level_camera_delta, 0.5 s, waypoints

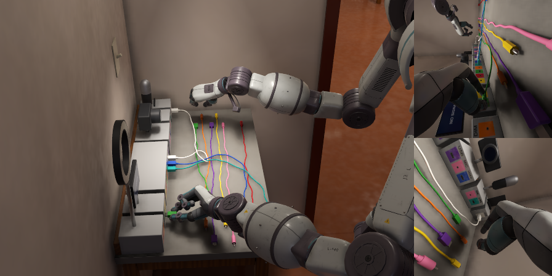R -61 1007 1699, -15 75 64, -99 -17 -4, 7, tips 21 39 153, 24 77 155, 9 54 93. L -133 1041 1101, -85 52 5, 3 14 -99, 2, tips 17 -43 153, 24 -75 155, 9 -55 78. Base. Camera 1084, -2 57 82, 100 4 0

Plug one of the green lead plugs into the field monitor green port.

R500500500500500500499t500499500i500500500m500500500 L497501498503500500498t503486497i501513496m500500500 B500500500
